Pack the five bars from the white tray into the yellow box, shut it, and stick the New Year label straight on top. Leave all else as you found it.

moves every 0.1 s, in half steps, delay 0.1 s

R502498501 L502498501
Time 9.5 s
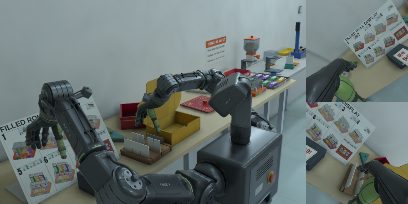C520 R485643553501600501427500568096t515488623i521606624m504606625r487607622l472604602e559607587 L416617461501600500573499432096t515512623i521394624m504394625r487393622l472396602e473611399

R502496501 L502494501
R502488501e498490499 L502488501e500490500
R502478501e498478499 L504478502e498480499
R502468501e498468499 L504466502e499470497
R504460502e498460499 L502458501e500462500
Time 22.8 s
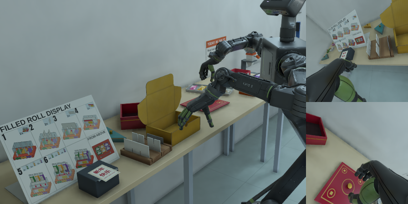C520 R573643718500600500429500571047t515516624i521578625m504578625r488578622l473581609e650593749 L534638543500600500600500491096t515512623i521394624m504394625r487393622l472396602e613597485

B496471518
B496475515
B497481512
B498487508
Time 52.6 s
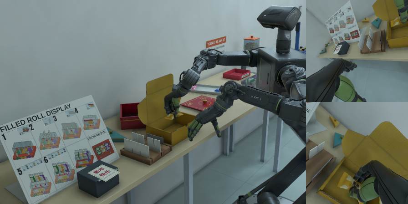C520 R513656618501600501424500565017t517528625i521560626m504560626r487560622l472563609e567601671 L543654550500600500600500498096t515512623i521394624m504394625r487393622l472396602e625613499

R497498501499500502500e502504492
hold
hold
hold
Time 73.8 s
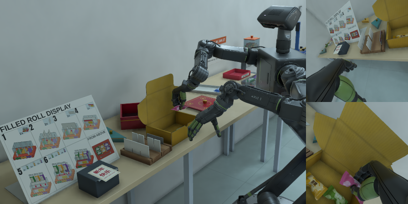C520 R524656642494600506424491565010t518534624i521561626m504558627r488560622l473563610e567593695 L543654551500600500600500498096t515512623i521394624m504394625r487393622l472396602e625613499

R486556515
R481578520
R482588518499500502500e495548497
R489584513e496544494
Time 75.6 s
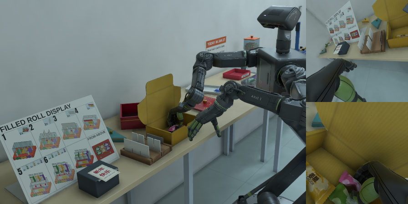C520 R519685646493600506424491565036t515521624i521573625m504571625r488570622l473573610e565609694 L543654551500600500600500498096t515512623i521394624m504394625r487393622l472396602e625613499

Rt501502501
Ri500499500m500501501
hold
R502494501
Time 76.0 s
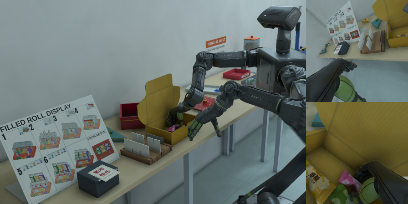C520 R519685646493600506424491565039t515520625i521573625m504575625r488573622l473575610e565609694 L543654551500600500600500498096t515512623i521394624m504394625r487393622l472396602e625613499

R504482502m500499500
R507464499m500498500
R509438495
R510420494
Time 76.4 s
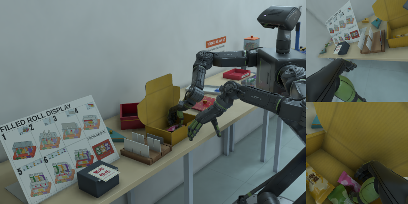C520 R520681646493600506424491565038t515520625i521573625m504574625r488573622l473575610e566607694 L543654551500600500600500498096t515512623i521394624m504394625r487393622l472396602e625613499

R512414494e504450502
R511424496
R508446497
R505470498
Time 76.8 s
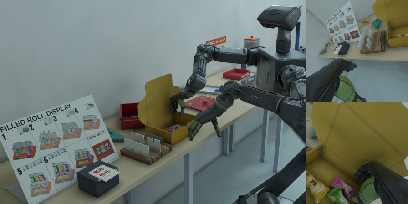C520 R522663644493600506424491565038t515520625i521573625m504573625r488573622l473575610e567597696 L543654551500600500600500498096t515512623i521394624m504394625r487393622l472396602e626613499

hold
hold
R503498504
hold
hold
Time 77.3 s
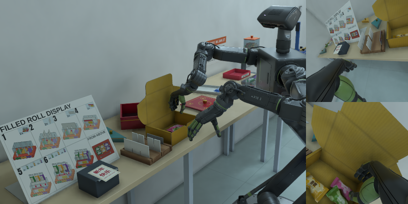C520 R522661644493600506424491565038t515520625i521573625m504573625r488573622l473575610e567596696 L543654551500600500600500498096t515512623i521394624m504394625r487393622l472396602e625613499

hold
hold
hold
hold
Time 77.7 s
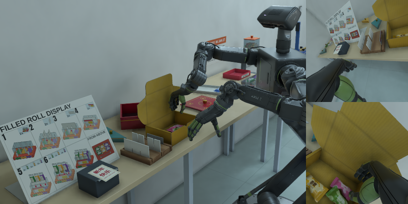C520 R522661644493600506424491565038t515520625i521573625m504573625r488573622l473575610e567596696 L543654551500600500600500498096t515512623i521394624m504394625r487393622l472396602e625613499

hold
hold
hold
hold
R511496510498500499500t500495500i500505501m500505500r500505500l500506500
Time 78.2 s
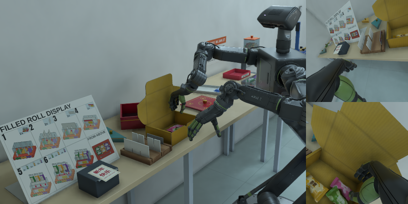C520 R522661644493600506424491565038t515520625i521573625m504573625r488573622l473575610e567596696 L543654551500600500600500498096t515512623i521394624m504394625r487393622l472396602e626613499

R524492523
R544488541499500497500i500504500
R565484558497498496500e517482566
R582482575495498496500e528478589
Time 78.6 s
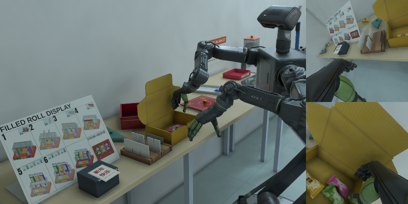C520 R529660650495600505424493565047t515516625i521578626m504578625r488578622l473581610e569594706 L543654551500600500600500498096t515512623i521394624m504394625r487393622l472396602e626613499

R592480586495498496500e538482596
R591482593496498494500e547488600
R583482595496498494500e558490601
R563486604e571498610
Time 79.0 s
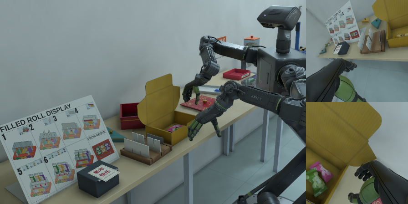C520 R547656668498600501423497564047t515516625i521578625m504578625r488578622l473581610e579590728 L543653551500600500600500498096t515512623i521394624m504394625r487393622l472396602e626613499

R541490613497498496500e589504610
R519494622499498497500
R502496630501498498500
R496498633501498498500
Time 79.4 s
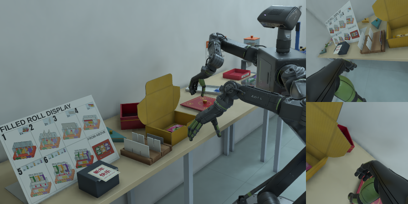C520 R555654688499600499422500563047t515516625i521578625m504578625r488578622l473581610e595592746 L543654551500600500600500498096t515512623i521394624m504394625r487393622l472396602e626613499

R497498632502498501500
R509500629502498501500
R524504625
R544508617
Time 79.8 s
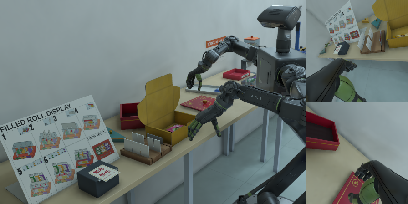C520 R554654716500600500421500561047t515516625i521578625m504578625r488578622l473581610e622601762 L543654551500600500600500498096t515512623i521394624m504394625r487393622l472396602e626613499

R560512611
R571514610e644558496
R577514608e638562480
R578516606502502501500e631558468
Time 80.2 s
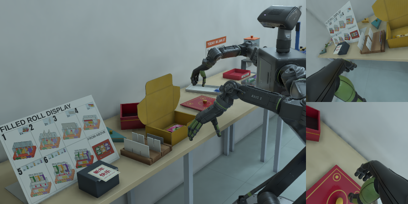C520 R566657741500600499421500561047t515516625i521578625m504578625r488578622l473581610e652612765 L543654551500600500600500498096t515512623i521394624m504394625r487393622l472396602e625613499

R578516606e616548458
R578516606501502498500e601536456
R578516606e583526456
R576516605e569520458
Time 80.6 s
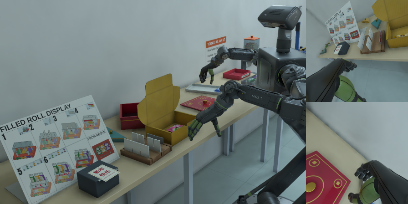C520 R582661763500600499421500562047t515516625i521578625m504578625r488578622l473581610e677623757 L543653551500600500600500498096t515512623i521394624m504394625r487393622l472396602e626613499

R576516605e556514463
R574516604502502501500e542510469
R573516602e529508476
R565512591e519504485
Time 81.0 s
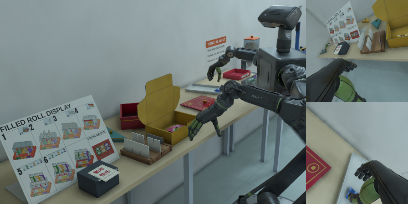C520 R599664786500600499422500562047t515516625i521578625m504578625r488578622l473581610e690626749 L543653551500600500600500498096t515512623i521394624m504394625r487393622l472396602e625613499

R555510575e508502493
R537508551e504502497
R519504529e500502500
R507500512
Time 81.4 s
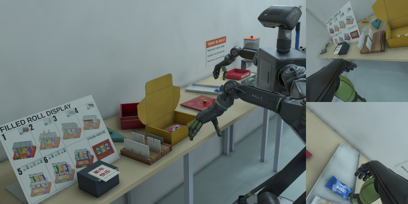C520 R611667803499600499422500563047t515516625i521578625m504578625r488578622l473581610e692627746 L543653551500600500600500498096t515512623i521394624m504394625r487393622l472396602e625613499

hold
hold
hold
hold
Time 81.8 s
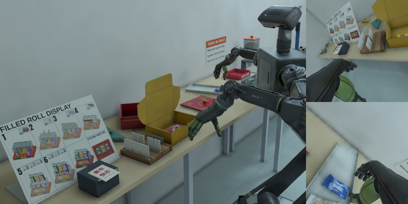C520 R612667804500600500422500563047t515516625i521578625m504578625r488578622l473581610e692627747 L543653551500600500600500498096t515512623i521394624m504394625r487393622l472396602e625613499

hold
R497500496
R495500496
hold
hold
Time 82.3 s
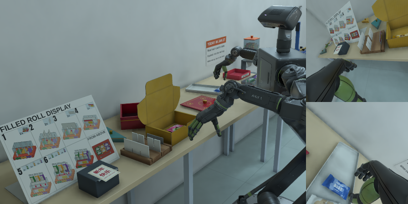C520 R612668804500600500422500563047t515516625i521578625m504578625r488578622l473581610e692627747 L543653551500600500600500498096t515512623i521394624m504394625r487393622l472396602e625613499

hold
R495510493t500498500i500502500m500502500r500502500l500502500
R490524484
R483542476502502501500r500502500
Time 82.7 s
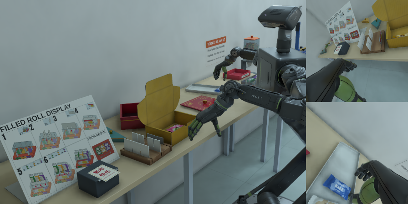C520 R611670803500600500422500563050t515514625i521579625m504579625r488579622l472582610e692628746 L543653551500600500600500498096t515512623i521394624m504394625r487393622l472396602e625613499

R479554470503502504500e503522490
R483554476e501526489
R489546486
R496538494
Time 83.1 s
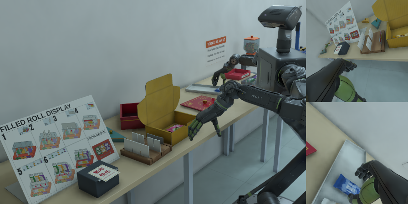C520 R607680798498600501423498563051t515514625i521580625m504580625r488580622l472582610e693631745 L543653551500600500600500498096t515512623i521394624m504394625r487393622l472396602e625613499

R499530497
R500520500
R498510499
R498504499
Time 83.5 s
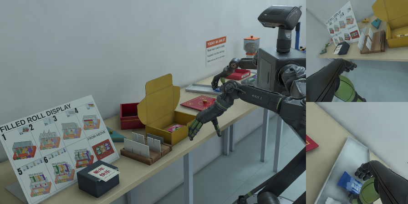C520 R607686798498600501423498563051t515514625i521580625m504580625r488580622l472582610e692633744 L543653551500600500600500498096t515512623i521394624m504394625r487393622l472396602e625613499

hold
hold
Rt501501500i500493501m500492501r499491500l499489501
Rt502510500i501494501m499494502r499492501l499487501
Rt503518500i501494501m499493502r499492501l499487501
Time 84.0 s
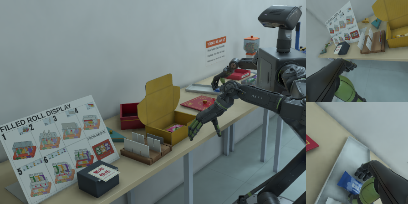C520 R607686798498600501423498563045t515514625i521575626m504574626r487574622l471574611e692633744 L543653551500600500600500498096t515512623i521394624m504394625r487393622l472396602e625613499

Ri500493501m500492500r500492500l500490499
Ri499493500m500491499r501491500l501493499
Rt501507499i499491499m500490498r501491499l501495499
Rt501506499i499490498m500490498r501493499
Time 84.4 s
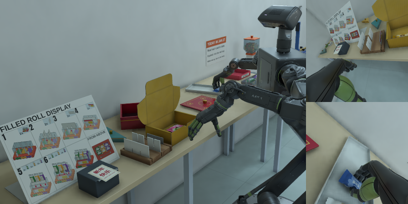C520 R607686798498600501423498563023t517529625i521568627m503566626r487564622l472564610e692633744 L543653551500600500600500498096t515512623i521394624m504394625r487393622l472396602e625613499

Rt501506499i500491499
Rm501496499
hold
Rt501506499
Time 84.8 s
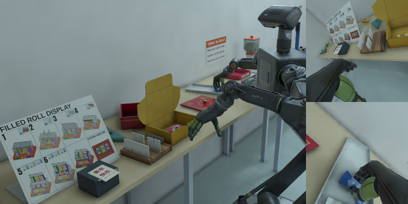C520 R607686798498600501423498563014t518532625i521561626m504560625r488560622l472563610e692633744 L543653551500600500600500498096t515512623i521394624m504394625r487393622l472396602e625613499

Rt501508498
Rt501510498
Rt501510498
Rt501510498
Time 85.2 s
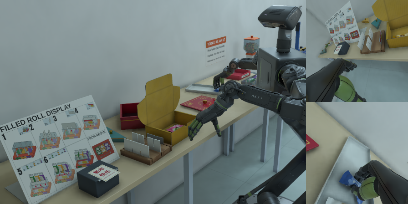C520 R607687798498600501423498563008t519537624i521561626m504560625r488560622l472563610e692633744 L543653551500600500600500498096t515512623i521394624m504394625r487393622l472396602e625613499

Rt501508498i499498499
Ri499497498
Ri499495498
Ri500496499
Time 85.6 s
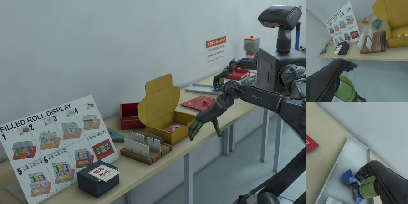C520 R607687798498600501423498563004t519541623i521561625m504560625r488560622l472563610e692633744 L543653551500600500600500498096t515512623i521394624m504394625r487393622l472396602e625613499

Ri500498500
R500490500
R500478500i501498500
R498458499
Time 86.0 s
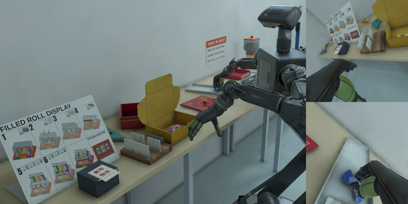C520 R607685798498600501423498563004t519542623i521561626m504560625r488560622l472563610e693632744 L543653551500600500600500498096t515512623i521394624m504394625r487393622l472396602e625613499

R498440499e503488504
R499432497i500498499e503486504
R499432497i499498499e499484506
R498446499
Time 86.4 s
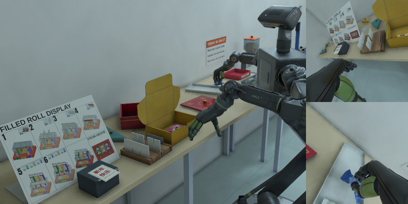C520 R607671798498600501423498563004t520542623i521562626m504560625r488560622l472563610e693629745 L543653551500600500600500498096t515512623i521394624m504394625r487393622l472396602e625613499

R498468499
R498484499
hold
hold
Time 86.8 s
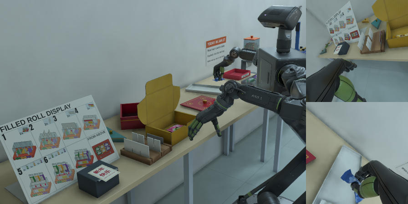C520 R607667798498600501423498563004t520542623i521562626m504560625r488560622l472563610e693627746 L543653551500600500600500498096t515512623i521394624m504394625r487393622l472396602e625613499

hold
R493498488
R480494473
R464490451
R448486428501498498500e482498514
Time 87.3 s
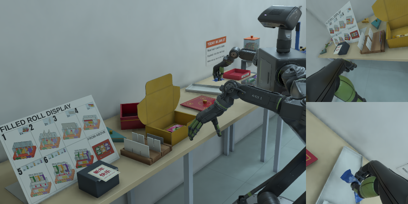C520 R604667794498600501423498563004t520542623i521562626m504560625r488560622l472563610e692627747 L543653551500600500600500498096t515512623i521394624m504394625r487393622l472396602e625613499

R433482408e470502521
R425480397
R421480393498498499500
R421482393e429480546
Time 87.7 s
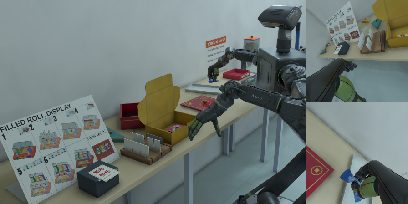C520 R590663774499600502422498563004t520542623i521562626m504560625r488560622l472563610e684625753 L543653551500600500600500498096t515512623i521394624m504394625r487393622l472396602e625613499

R421482393e410476548
R421480393e397466548
R422480391498498499500
R422480389
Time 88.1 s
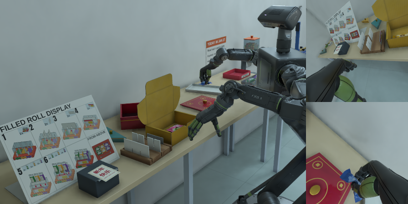C520 R576660754499600501422499562004t520542623i521562626m504560625r488560622l472563610e668620761 L543653551500600500600500498096t515512623i521394624m504394625r487393622l472396602e625613499

R424480390498498499500
R429480390
R442482385
R458486380497500501500e365436471
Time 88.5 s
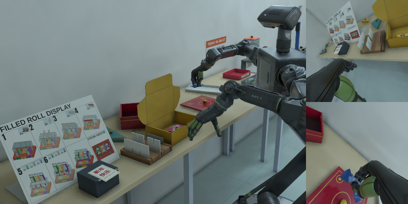C520 R558655728500600501421499561004t520542623i521562626m504560625r488560622l472563610e630604764 L543654551500600500600500498096t515512623i521394624m504394625r487393622l472396602e625613499

R479492374
R495494371498502499500
R506498368
R507500366500502500500e373462408
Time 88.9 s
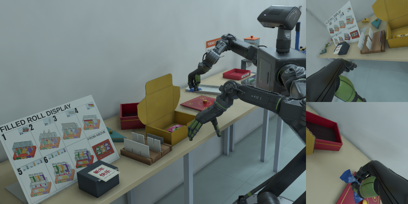C520 R554654705500600500421500562004t520542623i521562626m504560625r488560622l472563610e609595756 L543654551500600500600500498096t515512623i521394624m504394625r487393622l472396602e625613499

R501500369499502502500e383468393
R487498376499502502500
R465500383500502500500
R446502392501502503500
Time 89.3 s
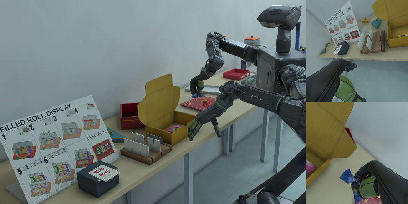C520 R553654677499600501422499563004t520542623i521562626m504560625r488560622l472563610e584589734 L543654551500600500600500498096t515512623i521394624m504394625r487393622l472396602e625613499

R427502398e444502391
R415500404501500503500e456502392
R412500406503500504500e464508390
R413500405502500505500e472516389
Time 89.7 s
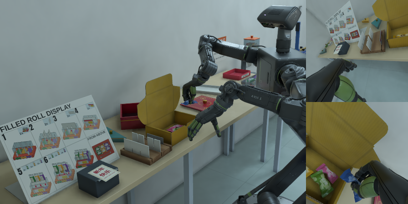C520 R535655652498600503423497564004t520542623i521562626m504560625r488560622l472563610e569590704 L543654551500600500600500498096t515512623i521394624m504394625r487393622l472396602e626613499

R410500406502502505500e480520386
R411500408502502505500e489522384
R421500420502500505500e496536394
R434500435e501550411
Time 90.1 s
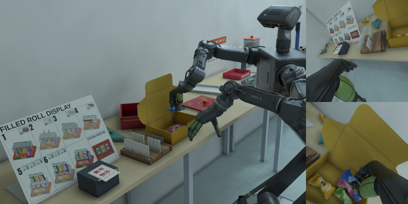C520 R516656631496600505424494565004t520542623i521562626m504560625r488560622l472563610e566595679 L543654551500600500600500498096t515512623i521394624m504394625r487393622l472396602e626613499

R454500458500500504500e504546437
R473498478e504530460
hold
R497496501
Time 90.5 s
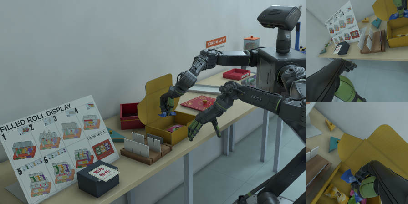C520 R507656622495600506425492565004t520542623i521562626m504560625r488560622l472563610e567602670 L543654551500600500600500498096t515512623i521394624m504394625r487393622l472396602e625613499

hold
R501498503
hold
hold
R504496506
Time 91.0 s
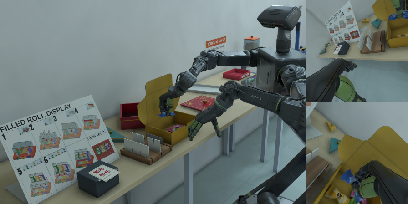C520 R507656622494600506425492565004t520542623i521562626m504560625r488560622l472563610e567602670 L543654551500600500600500498096t515512623i521394624m504394625r487393622l472396602e625613499

R505496507
R504496506
hold
hold
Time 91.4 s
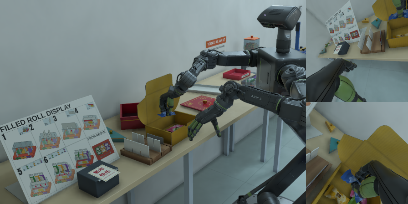C520 R507656622494600505425492565004t520542623i521562626m504560625r488560622l472563610e567602671 L543654551500600500600500498096t515512623i521394624m504394625r487393622l472396602e625613499

hold
hold
hold
hold
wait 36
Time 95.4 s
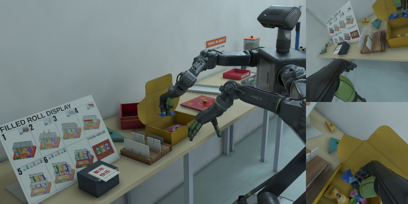C520 R507656622494600506425492565004t520542623i521562626m504560625r488560622l472563610e567602671 L543654551500600500600500498096t515512623i521394624m504394625r487393622l472396602e625613499

hold
hold
hold
hold
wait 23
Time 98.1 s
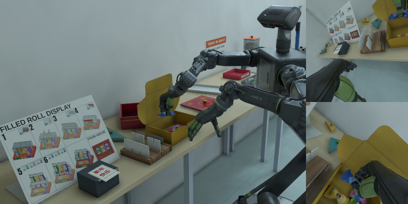C520 R507656622494600506425492565004t520542623i521562626m504560625r488560622l472563610e567602671 L543654551500600500600500498096t515512623i521394624m504394625r487393622l472396602e625613499

hold
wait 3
R499510506
R492528512e498536504
R481556520500498500500e497564507 Le499500502
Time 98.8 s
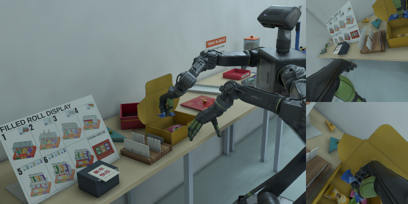C520 R507658623494600506425492565004t520542623i521562626m504560625r488560622l472563610e567602671 L543654551500600500600500498096t515512623i521394624m504394625r487393622l472396602e625613499

R477578524e503578508
R480586524499498502500e504574502
R488582516
R496568509
